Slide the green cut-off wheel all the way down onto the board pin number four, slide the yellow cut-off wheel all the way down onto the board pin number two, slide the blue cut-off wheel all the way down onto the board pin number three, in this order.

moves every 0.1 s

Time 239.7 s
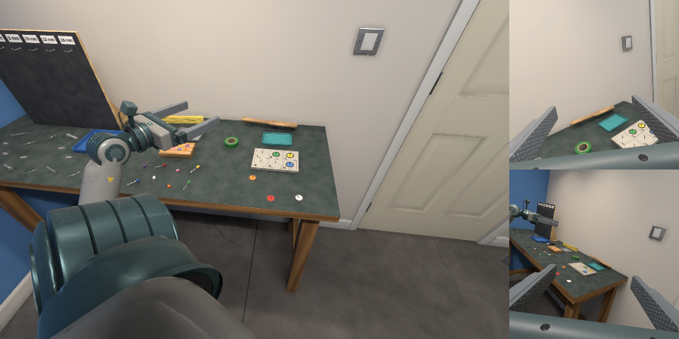C542 R614584301444507582582490557128e617630187 L461583402563507577577502436128e402639294

R500499499 L500499499
L502501500499500501500
L506503502497500502500
L513508505495500504500
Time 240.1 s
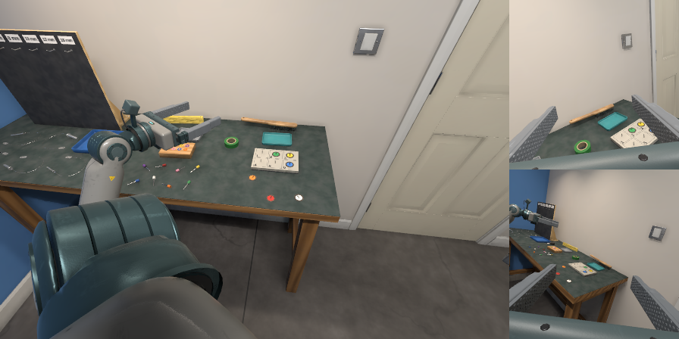C542 R614584301444507582582490557128e618630187 L462583402563509577577502436128e401639295

L519513509492500506500
L527518512489500509500
L532522514486499511460
L537525515484499512460
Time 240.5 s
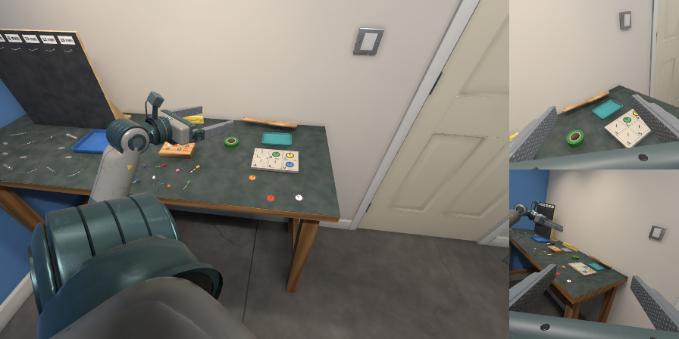C542 R614584301444507582582490557128e618630187 L472590407561526575577501436114e400635306

L539526515483499513460
L540526515482499514460
L540526514482499514460
L540525513482499514477
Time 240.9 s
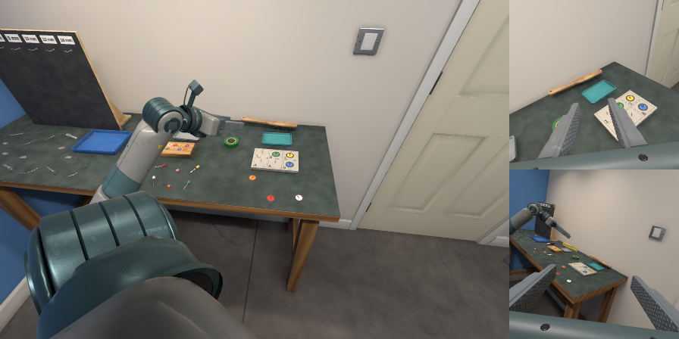C542 R614584301444507582582490557128e617630187 L487600413554551567578500437037e401625326

L539526512483499513500
L539525513483500513500
L539525513483500513500
L535523512483500513500
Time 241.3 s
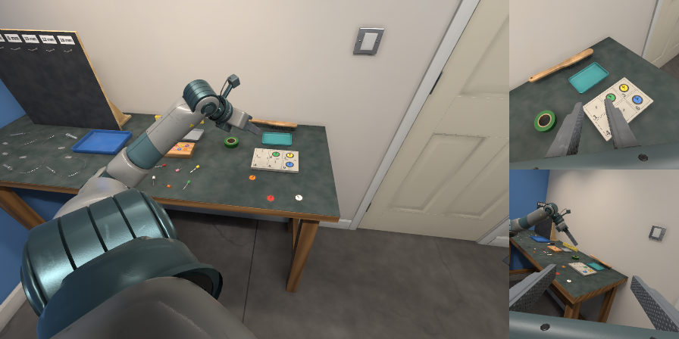C542 R614584301444507582582490557128e617630187 L501609418544571555578500438036e405609347

L531520510485500511500e522448548
L527517508487500510500e521453540
L525515508488500509500e527468533
L525515508488500508500e540488528
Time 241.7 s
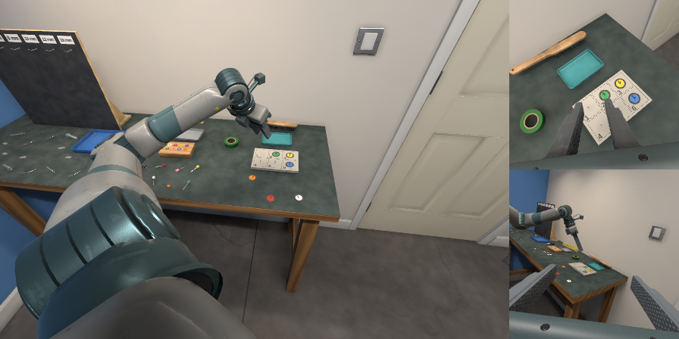C542 R614584301444507582582490557128e617630187 L509615421534583545579501439036e413592362

L527516508488500508500
L530518509487500509500
R500499498 L533519509486500510500
L532521508487500510500
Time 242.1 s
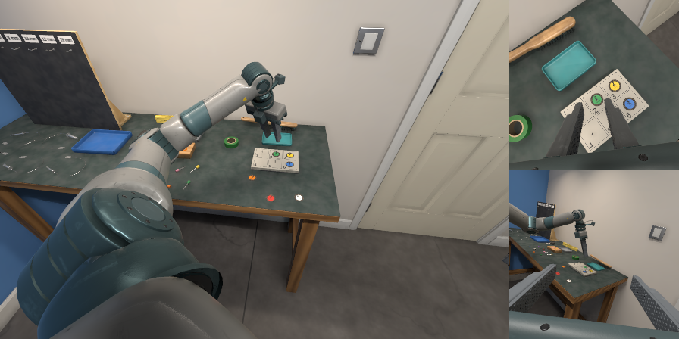C542 R614584301444507582582490557128e617630187 L520623425522593528579499439036e432594370

L527524506490500508500
L518523504493500506500
L509520502
L503513500
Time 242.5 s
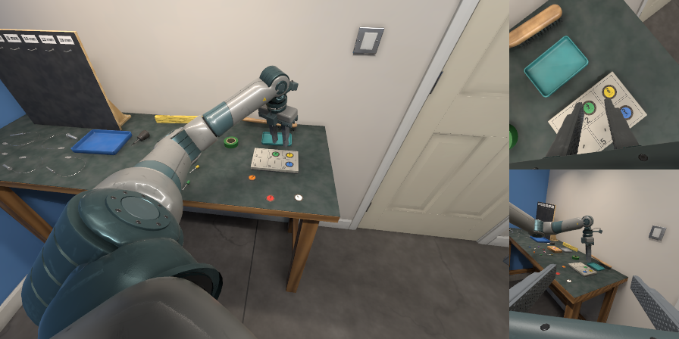C542 R614584301444507582582490557128e617630186 L526631427516597520579500439036e447596372

hold
hold
hold
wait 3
L499497498
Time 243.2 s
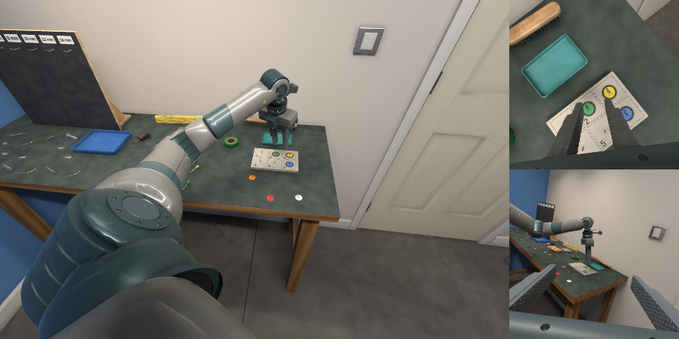C542 R614584301444507582582490557128e617630186 L526632427516597521579500439036e447597372

hold
hold
hold
L498500502
L496503504
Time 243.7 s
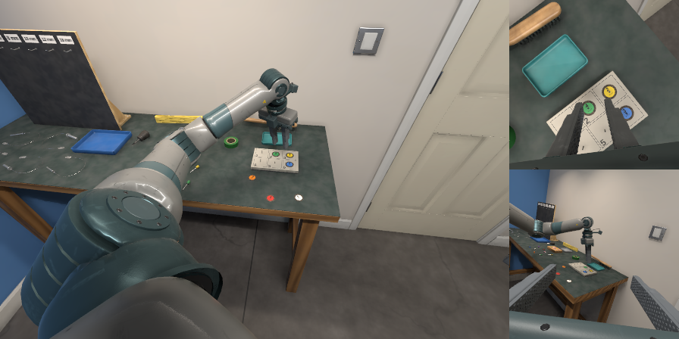C542 R614584301443507582582490557128e617630187 L526632427516597521579500439036e446597372

L495507506
L495511505
L496513505
L497515503
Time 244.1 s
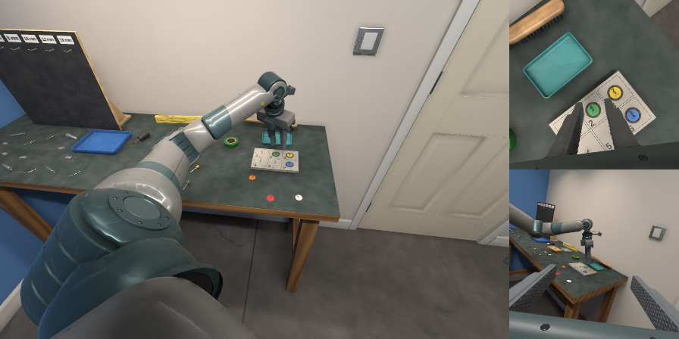C542 R614584301443507582582490557128e617630186 L524636429516597520579500439036e445598372

L498515501
L499515500
L499513499
L500511499
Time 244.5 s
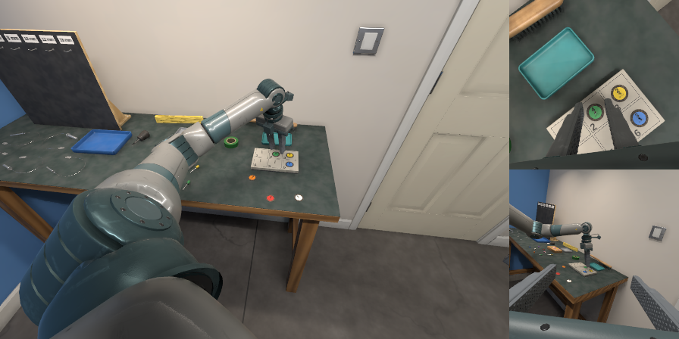C542 R614584301444507582582490557128e617630186 L524641430516597521579500439036e444599371

L500508498
L500504499
L500501499
L500500499
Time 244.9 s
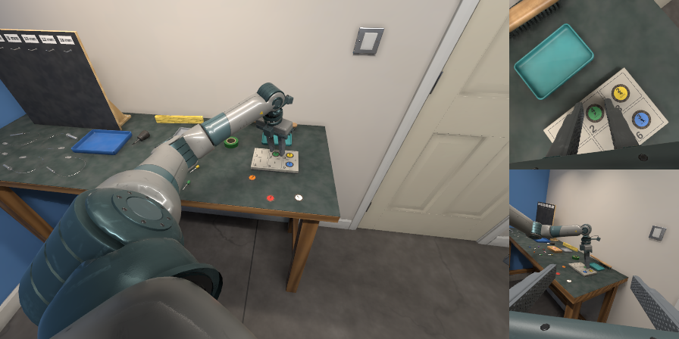C542 R614584301444507582582490557128e617630187 L524643430516597521579500439036e444600370

hold
hold
L500500499500500500490
hold
hold
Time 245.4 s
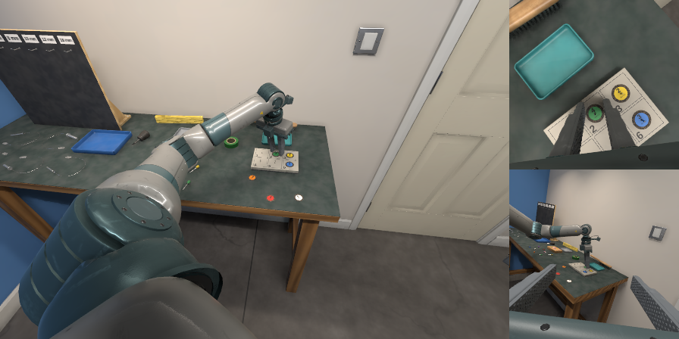C542 R614584301444507582582490557128e617630187 L524643430516597521579500439031e444600370

hold
L500499499
L500497499
L500495499
L500492499
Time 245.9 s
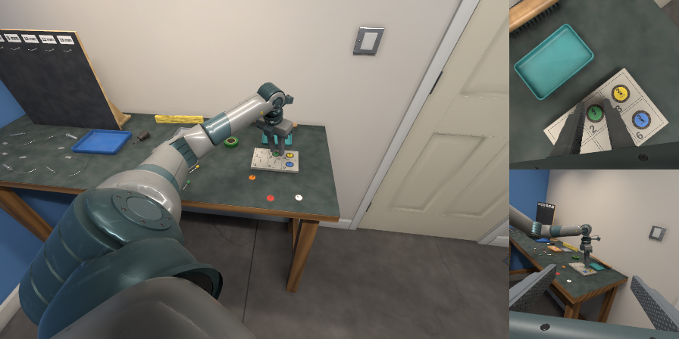C542 R614584301443507582582490557128e617630187 L524643430516597521579500439031e444600370

L499489498
L499489499
L499491499
hold
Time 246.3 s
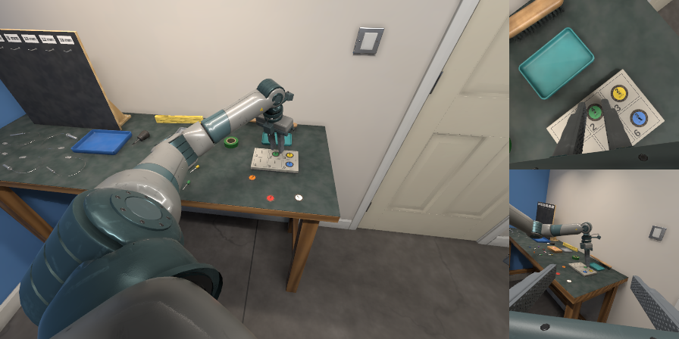C542 R614584301443507582582490557128e617630187 L524640430516597521579500439026e444599371

hold
hold
L500499499500500500510
hold
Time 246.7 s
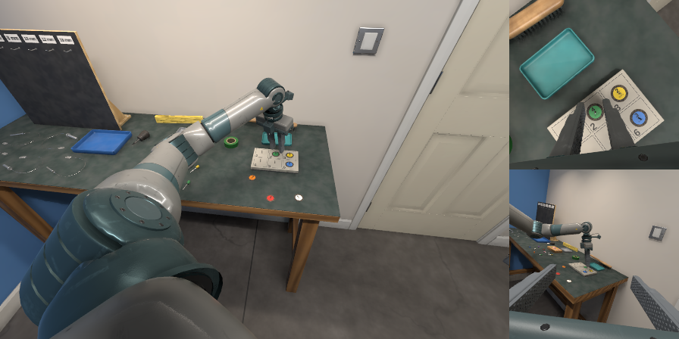C542 R614584301443507582582490557128e617630186 L523640430516597521579500439037e444599371

hold
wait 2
L500501499
L500504499
L499507498
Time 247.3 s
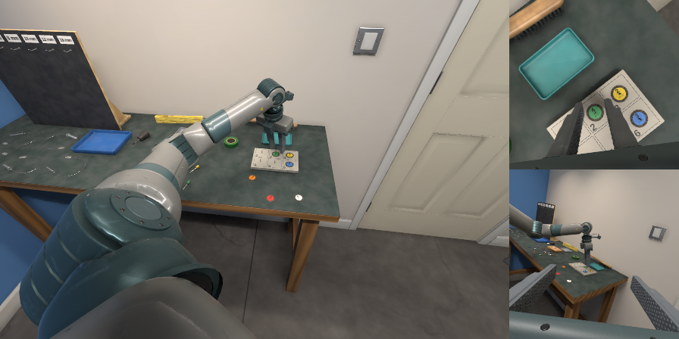C542 R614584301444507582582490557128e617630187 L524640430516597520579500439036e445599371

L499508498
L499507498
L500505499
hold
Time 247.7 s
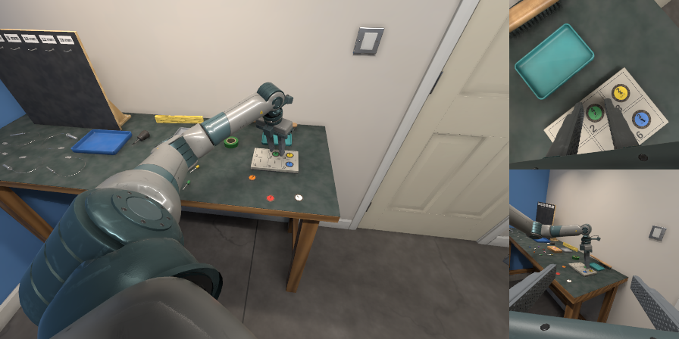C542 R614584301443507582582490557128e617630186 L523643430516597520579500439036e444600370

hold
hold
L500500499500500500490
hold
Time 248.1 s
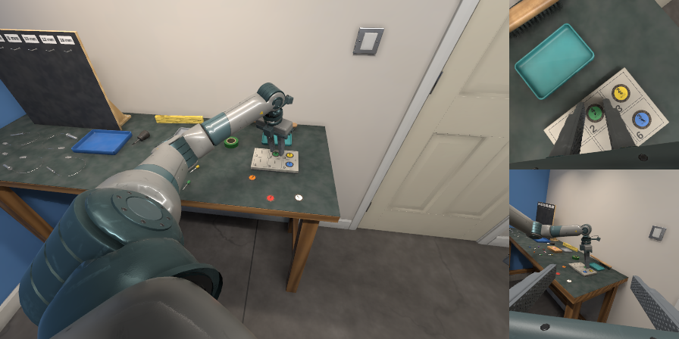C542 R614584301444507582582490557128e617630187 L523643430516597521579500439031e444600371

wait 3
L500498499
L500496499
L500493499
L500490499
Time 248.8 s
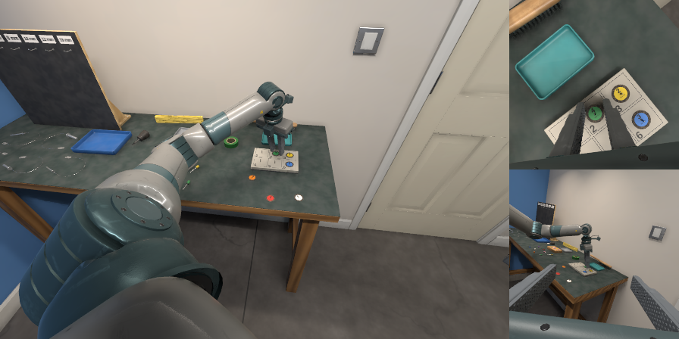C542 R614584301443507582582490557128e617630186 L523642430516597520579500439031e444600370

L500488499
L500487498
L500486498
L498486498
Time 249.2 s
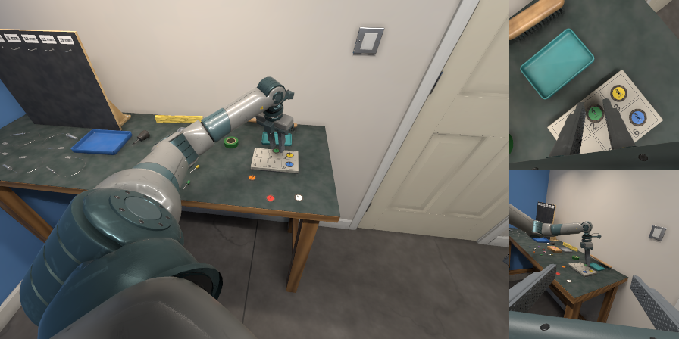C542 R614584301443507582582490557128e617630186 L524639430516597521579500439031e445598371

L495486496
L490488491
L482491485
L476495481
